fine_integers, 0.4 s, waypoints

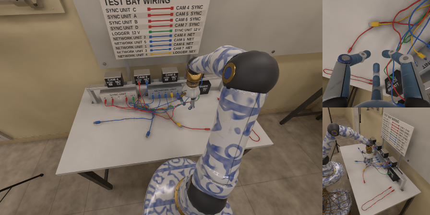R 494 -87 950, -2 -3 -100, 100 1 -2, 32, tips 0 -24 147, 21 12 147, -21 13 147. Base. Head -8 50. Camera 16 140 1525, 64 -9 -77, -14 -99 0
49447,-8689,95024,22032,22255,-517,3241,0,-2384,14662,2104,1200,14650,-2112,1253,14666,0,0,0,-1397,8720

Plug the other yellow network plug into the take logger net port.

48239,-5443,92332,26200,16631,-1776,3250,0,-2359,14662,2166,1234,14641,-2080,1242,14656,11,-1,4,-1400,8720
